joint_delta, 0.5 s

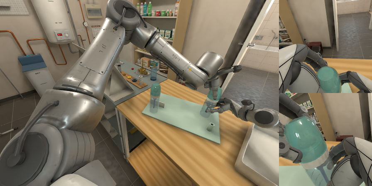R joints 65 38 -63 73 -82 27 -140, 722 62 79, -13 80 -59, 99 17 1, 47, tips 13 19 134, 25 81 135, 7 83 135, -11 80 131. L joints 115 52 -117 111 56 -44 132, 722 66 173, 15 -39 -91, -94 -34 -1, 49, tips 13 -17 134, 26 -83 135, 7 -82 135, -11 -47 60. Torso joints 625. Base. Camera 120 58 501, 61 54 -58, 66 -75 0

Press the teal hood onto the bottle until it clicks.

R499501500503498498502485t505537490i498480495m499488497r500495499 L510502503501522496485485t502470494i498514498m500516496r500500500 B500500500
